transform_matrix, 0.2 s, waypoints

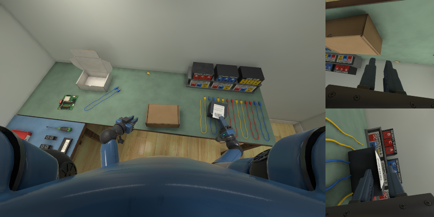R 438 -405 76, 97 23 0, 0 0 100, 30. L 406 181 156, 69 -34 -64, 45 89 0, 20. Base. Head 0 62. Camera 95 0 880, 47 0 -88, 0 -100 0
right matrix: -0.231 0.000 0.973 0.438 0.973 -0.001 0.231 -0.405 0.001 1.000 0.001 0.076; gripper: 0.030
left matrix: -0.572 0.450 0.686 0.406 0.289 0.893 -0.345 0.181 -0.768 0.001 -0.641 0.156; gripper: 0.020
base: 0.000 0.000 0.000
head: 0.000 1.080

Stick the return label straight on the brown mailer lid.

right matrix: -0.231 -0.001 0.973 0.438 0.973 -0.001 0.231 -0.405 0.001 1.000 0.001 0.076; gripper: 0.000
